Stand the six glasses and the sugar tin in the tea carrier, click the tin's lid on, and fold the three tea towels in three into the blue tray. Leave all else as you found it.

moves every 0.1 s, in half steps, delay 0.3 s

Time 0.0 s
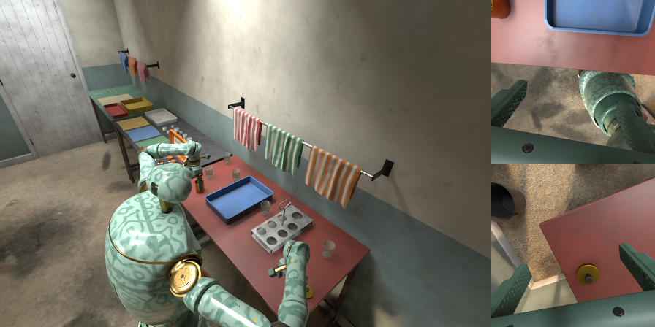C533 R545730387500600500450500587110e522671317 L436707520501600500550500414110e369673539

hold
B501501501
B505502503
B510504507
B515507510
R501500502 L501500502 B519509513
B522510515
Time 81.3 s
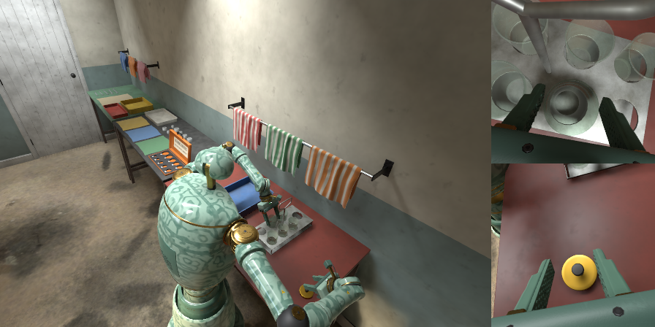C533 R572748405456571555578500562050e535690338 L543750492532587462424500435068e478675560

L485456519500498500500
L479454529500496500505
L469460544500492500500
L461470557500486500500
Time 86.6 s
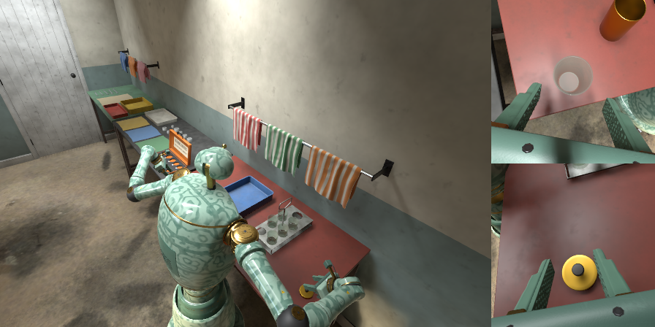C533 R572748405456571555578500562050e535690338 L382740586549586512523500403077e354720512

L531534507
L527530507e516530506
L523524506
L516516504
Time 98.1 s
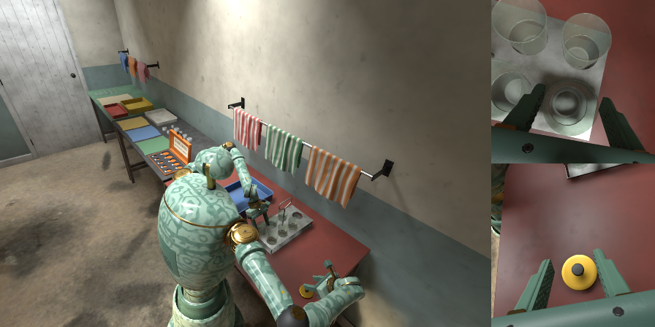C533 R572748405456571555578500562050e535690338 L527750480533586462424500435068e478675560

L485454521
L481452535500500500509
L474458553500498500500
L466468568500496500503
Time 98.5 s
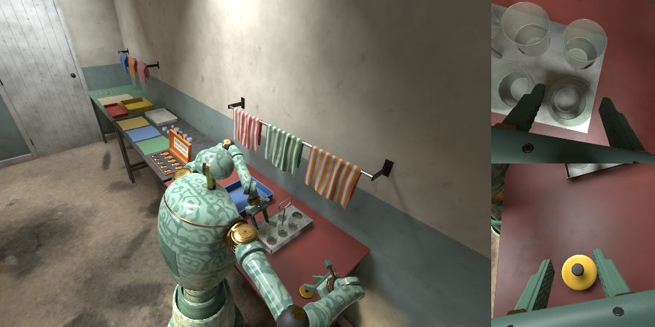C533 R572748405456571555578500562050e535690338 L526744481533586462424500435068e475671561

L460476583501496502500
L456482590501496502500
L450486592501496502500
L443490590
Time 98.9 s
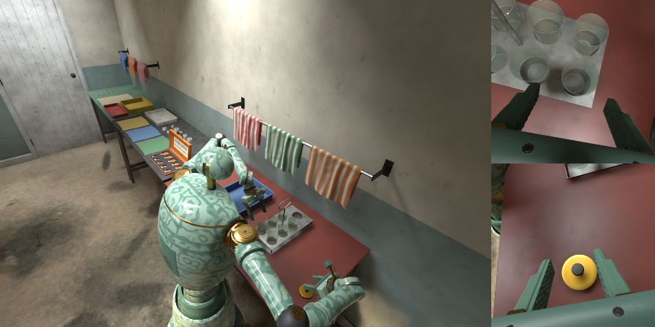C533 R572748405456571556578500562050e535690338 L521736492534586462425500434080e462665569

L437492585501498502500
L432494582500498500500
L430496581500498500500
L428498582501498502500
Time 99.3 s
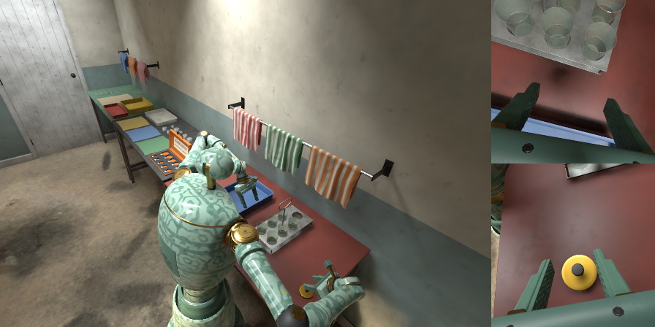C533 R572748405456571556578500562050e535690338 L511732511535586463427500432080e439668578

L428498580501498502500
L428496580501498502500
L428496580
L428496580501498502500
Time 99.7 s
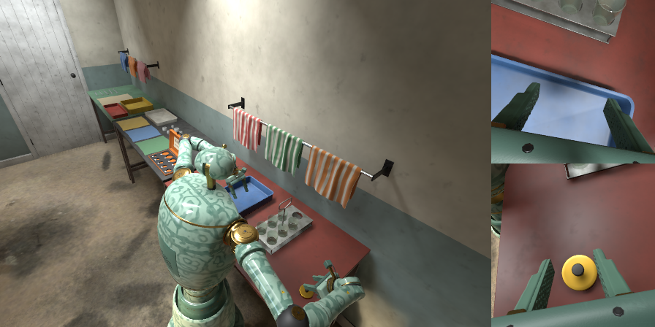C533 R572748405456571556578500562050e535690338 L497731529536586464428501430080e412676579

L428498580
L428498580
L428498582501498502500
L428498582e458532464
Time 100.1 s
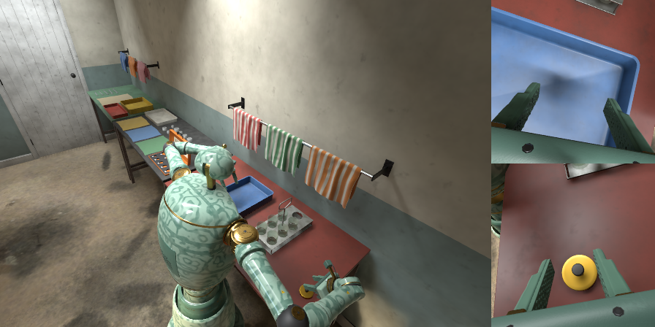C533 R572748405456571556578500562050e535690338 L481730546536586464429501429080e389685573

L428498580e468532470
L426500576501498502500
L424506566
L420514555501498504500
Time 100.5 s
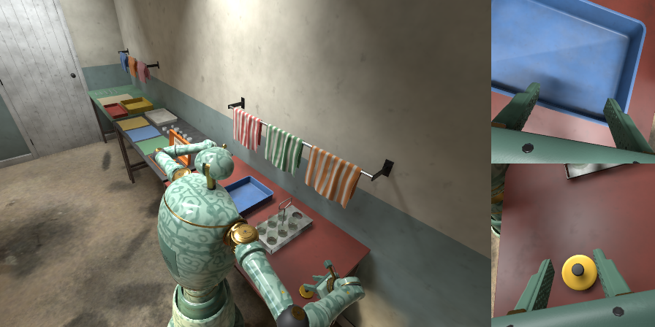C533 R572748405456571555578500562050e535690338 L466729563537586465430501428080e376692564

L418520541501498504500
L415526529501496502500
L413530522e468528455
L412530520501498502500e473528458
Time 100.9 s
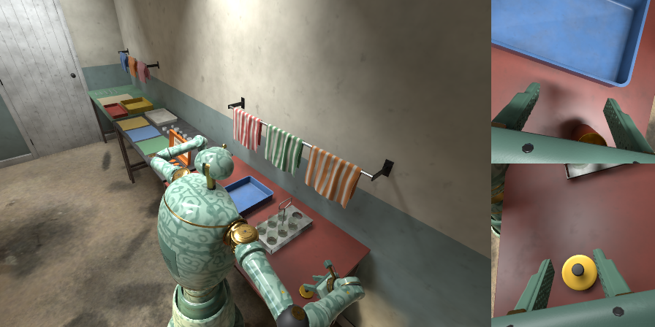C533 R572748405456571555578500562050e535690338 L451730577537586465431501428080e370697558

L422528517501498502500e479524463
L434524515501498502500
L451518510
L469512507
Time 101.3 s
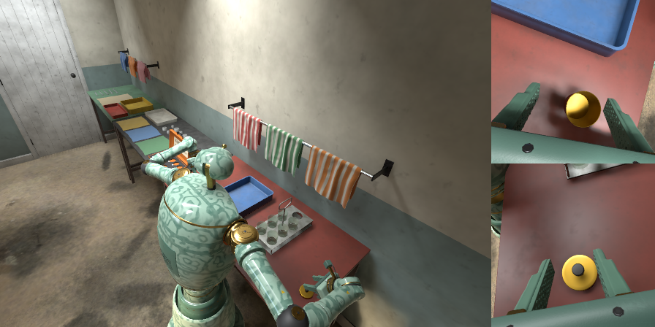C533 R572748405456571555578500562050e535690338 L433736582538586466432501426080e363703549

L485504505
hold
L498500499
hold
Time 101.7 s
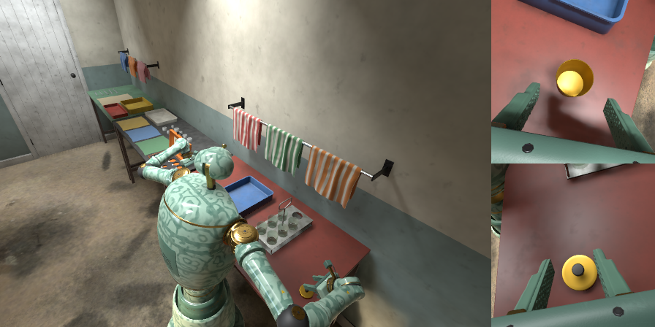C533 R572748405456571555578500562050e535690338 L422740585538586467433501426080e361705544

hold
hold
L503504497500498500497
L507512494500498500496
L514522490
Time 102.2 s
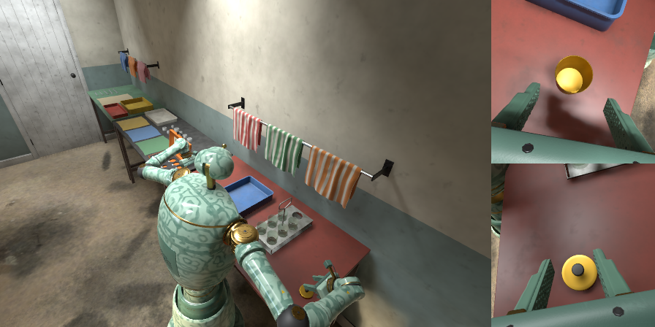C533 R572748405456571555578500562050e535690338 L421740585537587467433500426080e360705544

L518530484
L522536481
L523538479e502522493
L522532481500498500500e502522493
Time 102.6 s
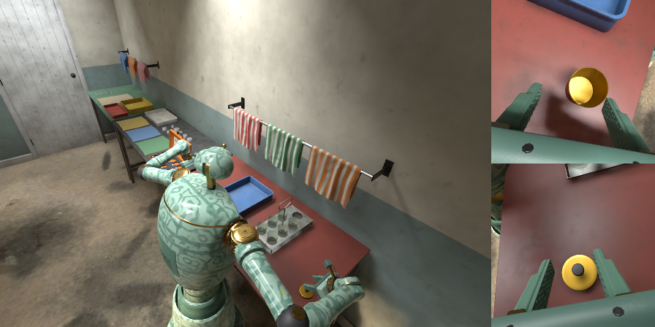C533 R572748405456571555578500562050e535690338 L423743583538587467434500425076e360706543

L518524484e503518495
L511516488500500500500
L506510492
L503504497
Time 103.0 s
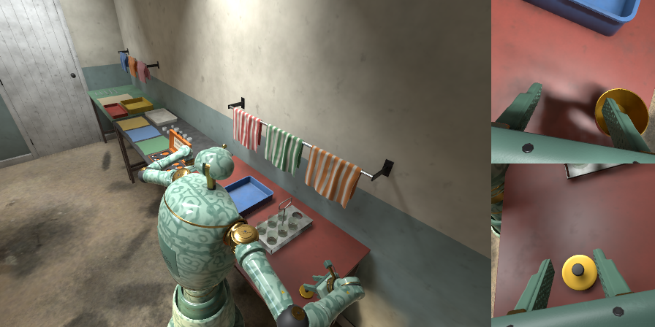C533 R572748405456571555578500562050e535690338 L428751579537587467434500425076e361710542

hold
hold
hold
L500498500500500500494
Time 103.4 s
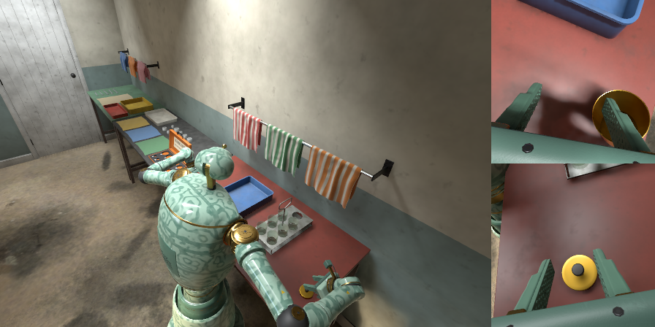C533 R572748405456571555578500562050e535690338 L429753578537587467434500425076e361711542

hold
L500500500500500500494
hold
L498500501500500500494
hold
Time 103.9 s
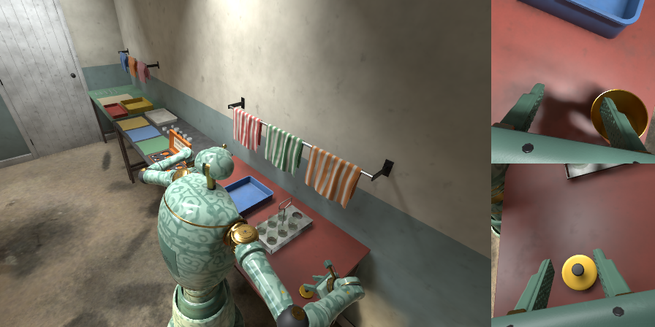C533 R572748405456571555578500562050e535690338 L430753578537587467434500425070e361711542

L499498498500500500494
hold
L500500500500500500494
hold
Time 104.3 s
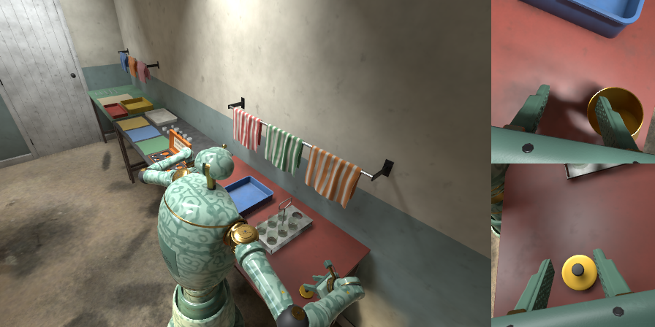C533 R572748405456571555578500562050e535690338 L429753578537587467434500425058e361711542

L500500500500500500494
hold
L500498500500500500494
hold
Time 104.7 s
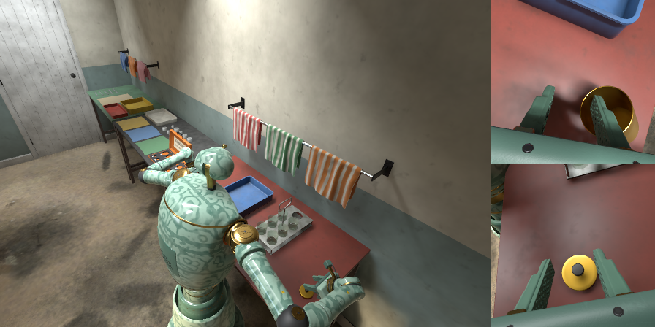C533 R572748405456571555578500562050e535690338 L429753578537587467434500425046e361711542

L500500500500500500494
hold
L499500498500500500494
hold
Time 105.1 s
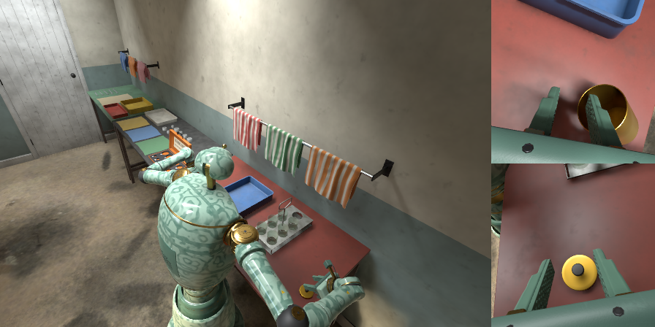C533 R572748405456571555578500562050e535690338 L430753578537587467434500425034e361711542

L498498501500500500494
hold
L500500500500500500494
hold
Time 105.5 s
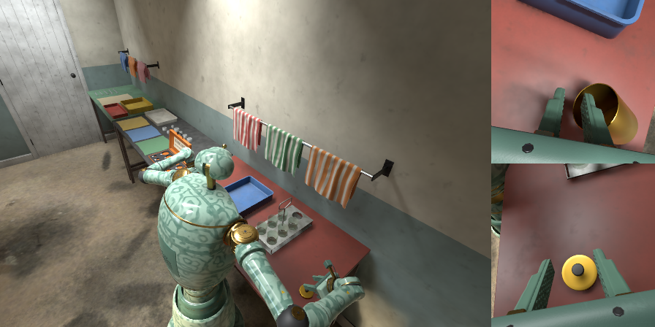C533 R572748405456571555578500562050e535690338 L430753578537587467434500425022e361711542

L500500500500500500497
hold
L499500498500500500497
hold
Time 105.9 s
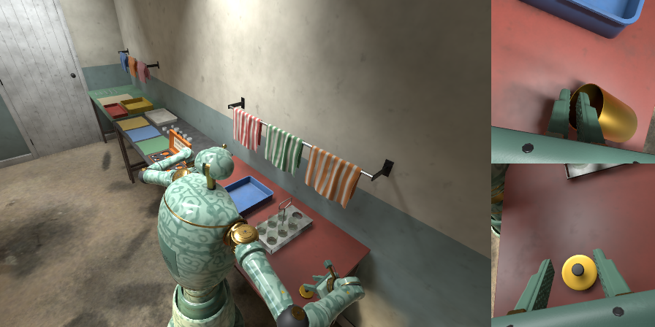C533 R572748405456571555578500562050e535690338 L429753578537587467434500425010e361711542

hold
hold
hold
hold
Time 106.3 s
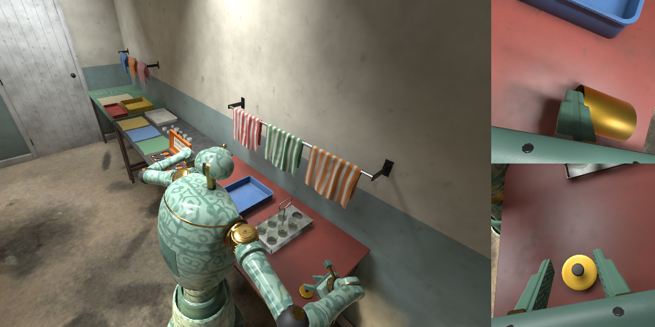C533 R572748405456571555578500562050e535690338 L429753578537587467434500425000e361711542

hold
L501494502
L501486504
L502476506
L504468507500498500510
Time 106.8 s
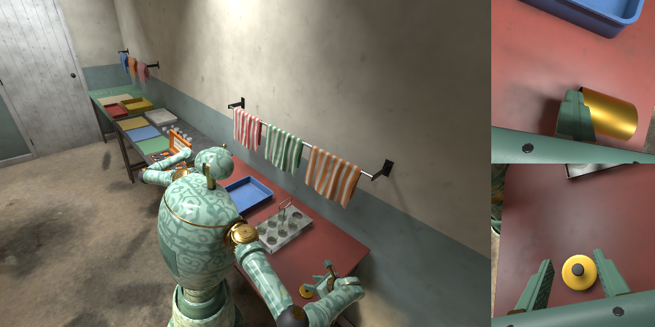C533 R572748405456571555578500562050e535690338 L429753578537587467434500425000e361711542

L505466509501496502500
L505466509502494506509e503488512
L505474509505486511500
L503482512506480515508
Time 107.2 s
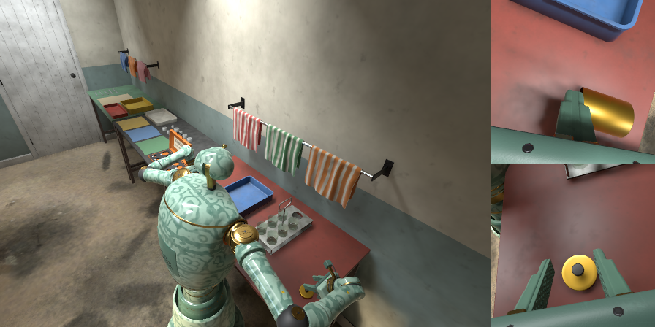C533 R572748405456571555578500562050e535690338 L430748579537587467435500424009e361708543

L501490510506476519500
L501494510507472523509
L501496510509472522500
L501494510509472522508
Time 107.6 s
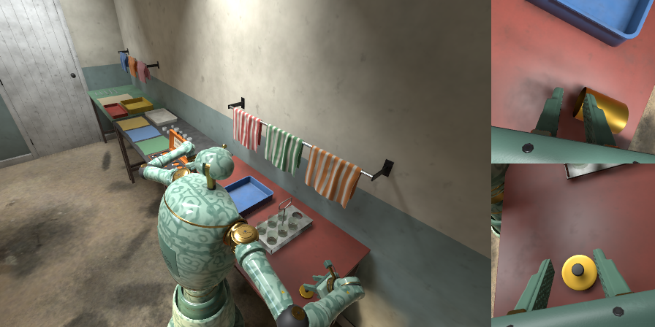C533 R572748405456571555578500562050e535690338 L431743581534590473442498418026e362705545

L499494511509472522500e509484516
L499496511509472522509e512486519
L499496511509472522500
L498496509509472522508
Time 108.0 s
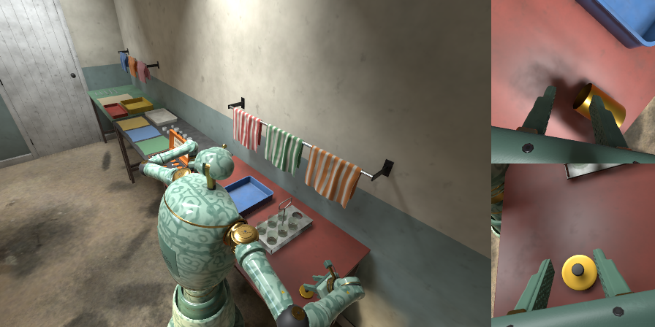C533 R572748405456571555578500562050e535690338 L431742583523596484461494408042e362701548

L498494509509472522500
L498494509507472523504
L498496507505472524500
L497498503505472524503
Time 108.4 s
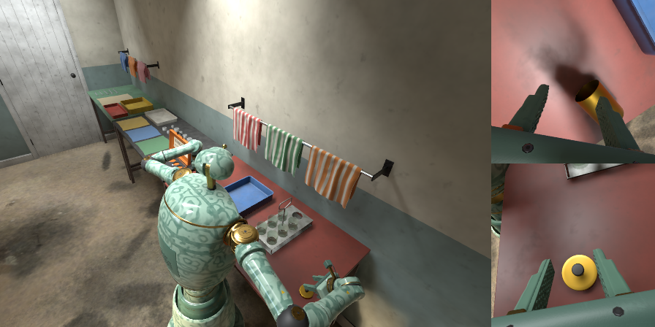C533 R572748405456571555578500562050e535690338 L431741586509599494482495402059e365697552

L493502498500474523500
L492506494497474524503
L491510492493474525500
L491510490491476526503
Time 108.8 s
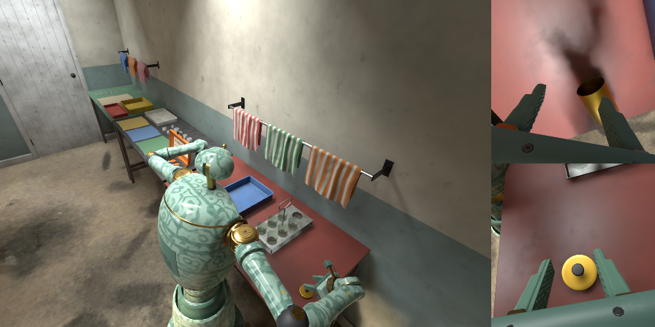C533 R572748405456571555578500562050e535690338 L431740587493600498504498400066e369692557

L490512486489476526500
L490512486489476526503
L490512486489476526500
L490512486491474526503
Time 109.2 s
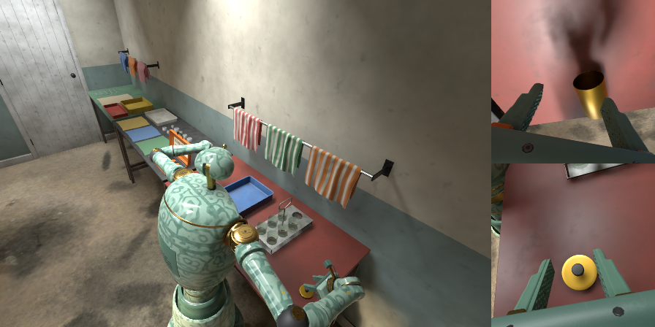C533 R572748405456571555578500562050e535690338 L429742585476597490523496403072e375690563

L490512486491474526500
L492510486490476524503
L492508488490480522500
L495508489491482517500
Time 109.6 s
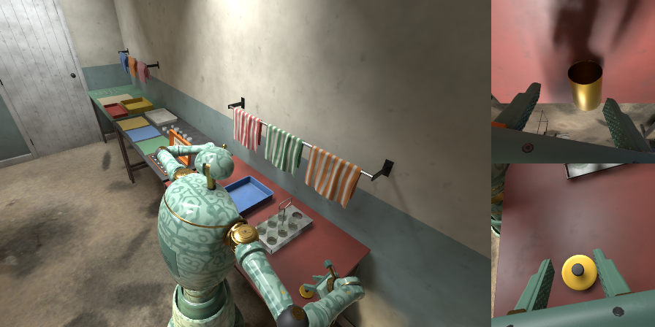C533 R572748405456571555578500562050e535690338 L427745582461589477541495409078e381690568

L497508490492484517500e520496513
L497508488492484517500
L495506489492484517500
L496504493496486514500
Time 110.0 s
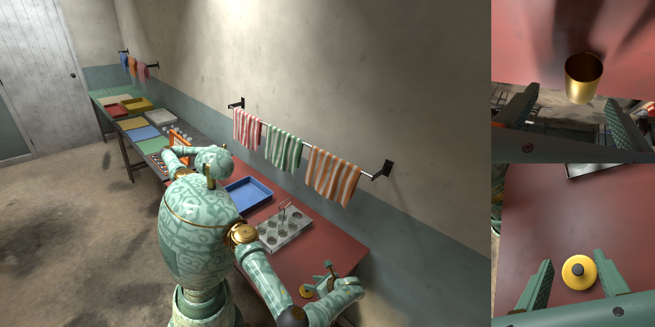C533 R572748405456571555578500562050e535690338 L426747580453580464556496417081e386691571

L495502497496490509500
Re498500501 L497502497e512478505
hold
hold
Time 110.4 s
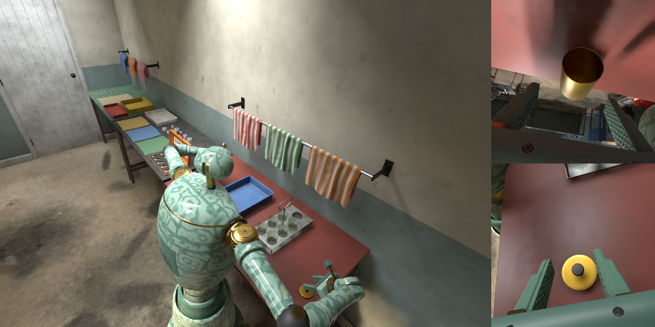C533 R572748405456571555578500562050e536690338 L425749578448572454565499424081e391687573

hold
L498504499500500500496
L497508497
L498514492500500500494
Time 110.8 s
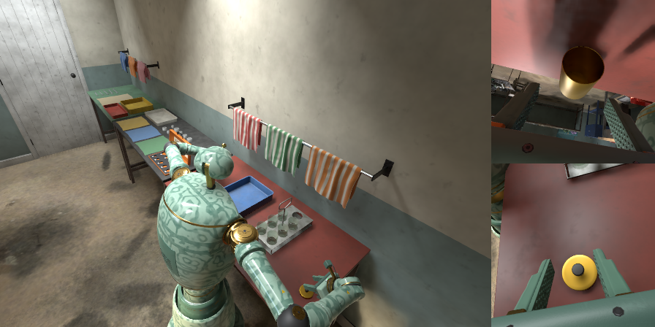C533 R572748405456571555578500562050e536690338 L425749578448571453567500426081e393684574

L497522490500498500495e496514499
L495528489e498522499
L492532486e495522497
L492532486e498514499
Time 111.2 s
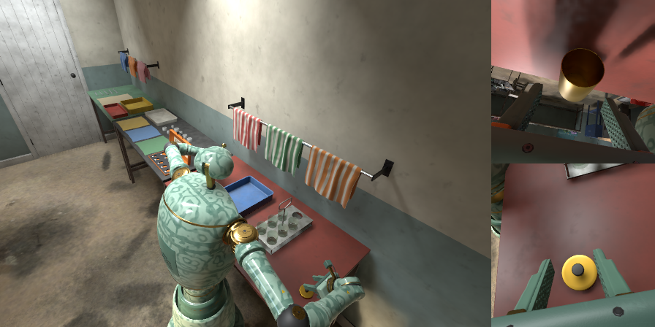C533 R572748405456571555578500562050e536690338 L424751577448571453567500426074e393684574

L492530486e498512499
L493524490500498500500e495510497
L494518493e495508497
L494510495e495506497
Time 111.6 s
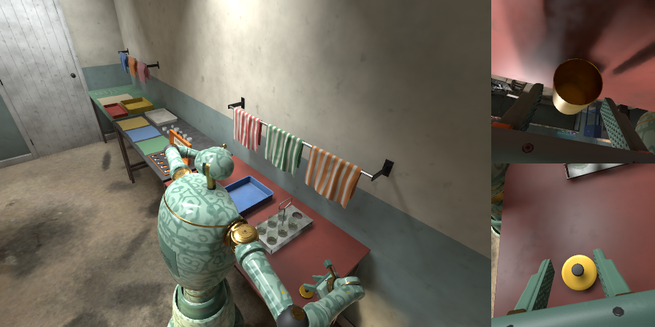C533 R572748405456571555578500562050e535690338 L423758574448571452568500426072e392688574

L497506497e495504497
Le498502499
hold
hold
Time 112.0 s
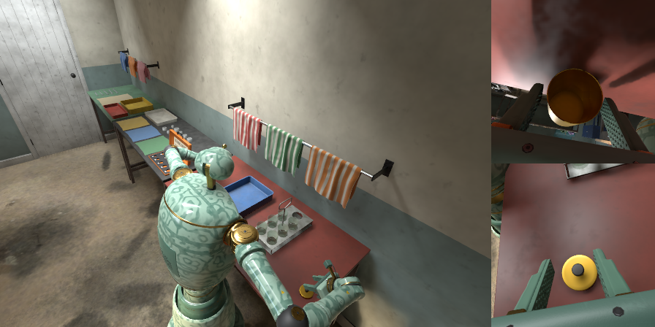C533 R572748405456571555578500562050e535691338 L422762573448570451568500427072e391690574

hold
L498500499500500500497
hold
L500500500500500500497
hold
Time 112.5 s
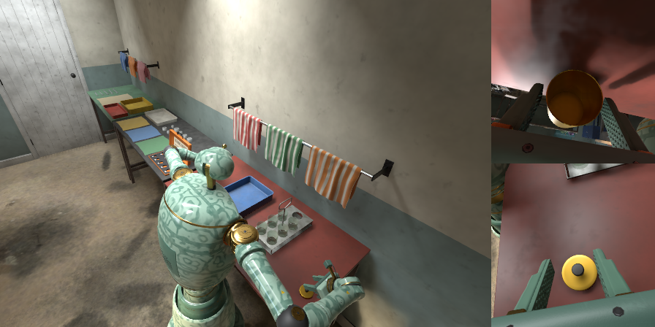C533 R572748405456571555578500562050e535691338 L422762572448571452568500427072e391690574

L500498500500500500497
hold
L499500498500500500497
L500500500
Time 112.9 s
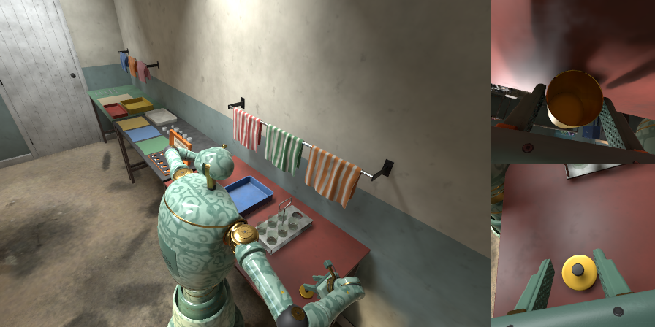C533 R572748405456571555578500562050e535691338 L422762572448571452568500427066e391690574

L500500500500500500497
hold
L499500498502500499497
hold
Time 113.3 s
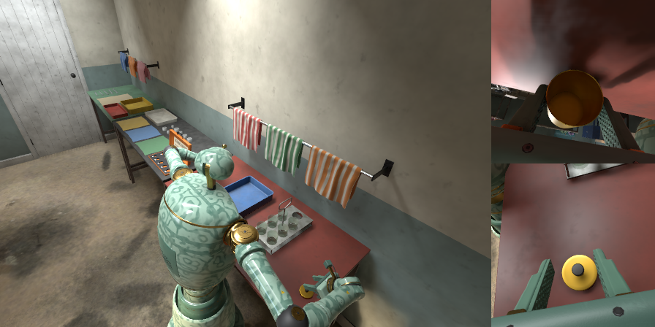C533 R572748405456571555578500562050e535691338 L422762572448571452568500427060e391690574

L498500501500500500500
hold
hold
hold
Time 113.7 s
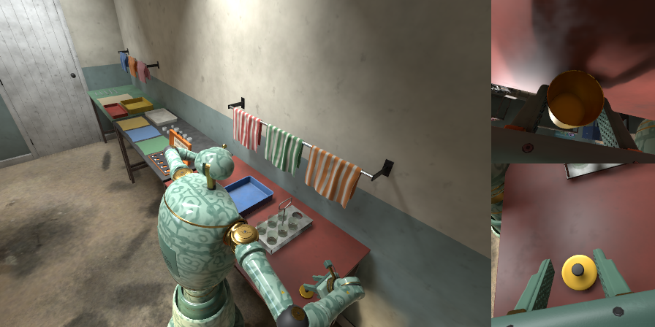C533 R572748405456571555578500562050e535691338 L422762572448571452568500427057e391690573

L500492500
L500484500
L502472501
L503464503
L506456505501502498500
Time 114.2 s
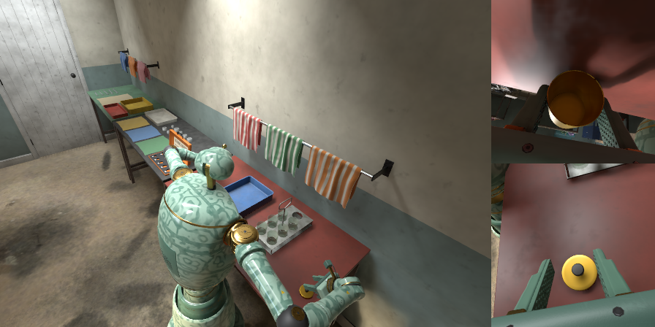C533 R572748405456571555578500562050e535691338 L422762572448571452568500427057e391690573

L510452507503502495500
L519456513508504491500
L527466519511506486500
L535474525515508479500
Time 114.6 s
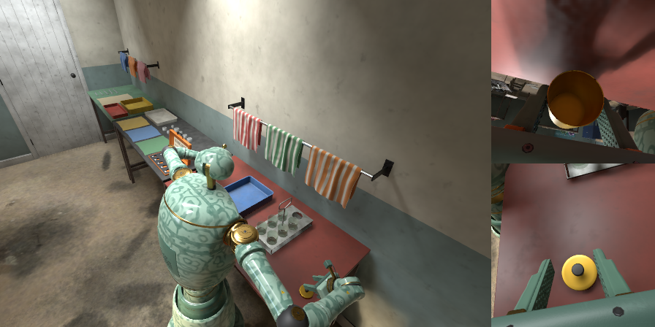C533 R572748405456571555578500562050e535691338 L423755573449572453568500427057e388690572

L542480529519508473500
L544484531521510471500
L545484533521510471500
L545482533520510469500
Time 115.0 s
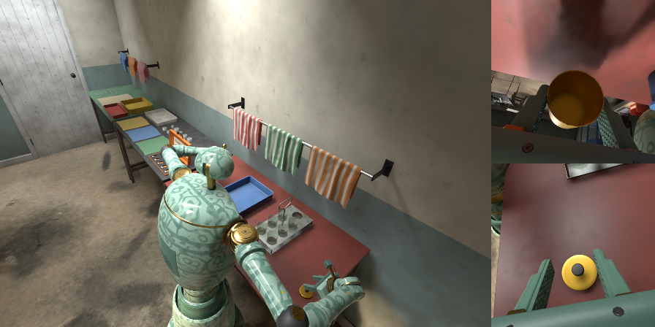C533 R572748405456571555578500562050e535691338 L428747577455580460565499424057e387688571

L545482533520510469500
L545482533523510470500
L545480533523510470500
L546480530521510471500
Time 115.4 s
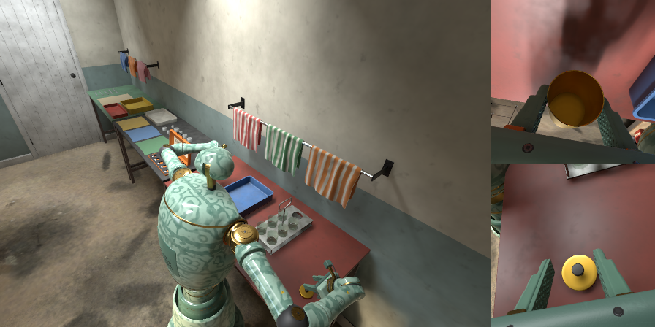C533 R572748405456571555578500562050e535691338 L438743584472593476559497419057e386688571

L548480530520510469500
L550482523518512470500
L552484514514516471500
L557488504509520472500
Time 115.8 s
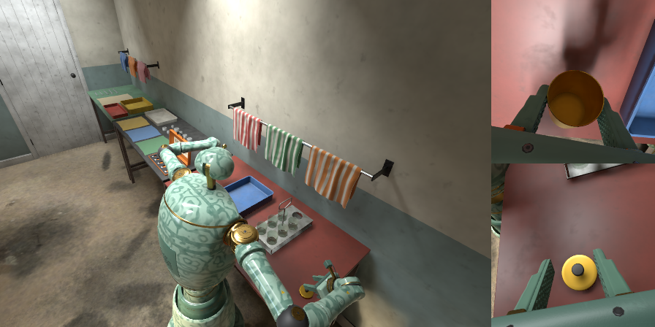C533 R572748405456571555578500562050e535691338 L447739591491599493552498415057e384688570

L563492494505524476500
L566494485503528476500
L567494480503530476500
L567494478503530474500
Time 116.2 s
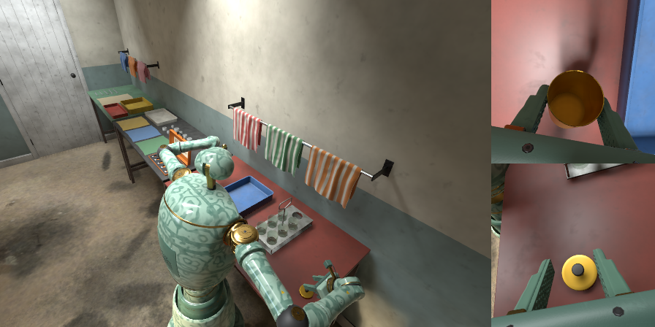C533 R572748405456571555578500562050e535691338 L459736594512599503541498409057e384688569

L567494478501530475500e517486509
L567496478501530477500e520484513
L566494476501530477500e525488514
L566496476501530477500e525494514
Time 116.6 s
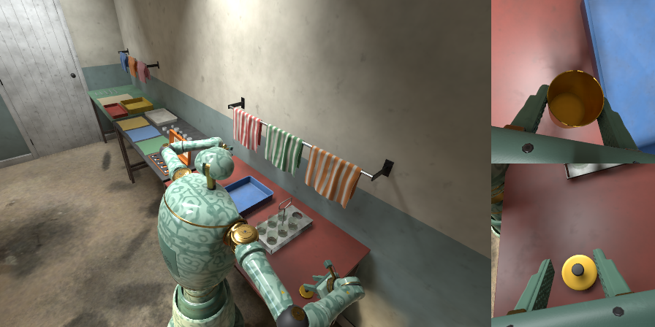C533 R572748405456571555578500562050e535691338 L473734591529596501521495402057e387687571

L567494478501530477500e527492513
L566492476501528477500
L567492474501528477500
L570496467500530479500
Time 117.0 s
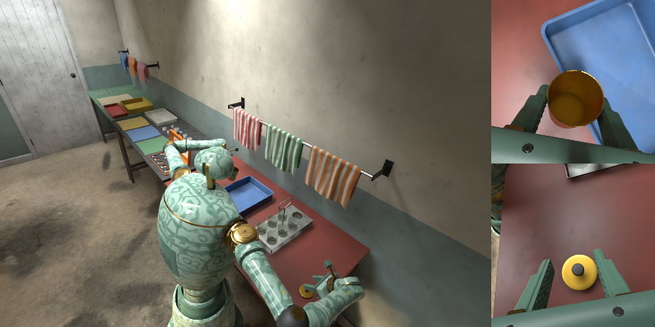C533 R572748405456571555578500562050e535690338 L488733586544589495498495400057e392684574

L572500460497530482500
L577504448496530487500
L580504439497528490500
L583506434496528493500e586488514
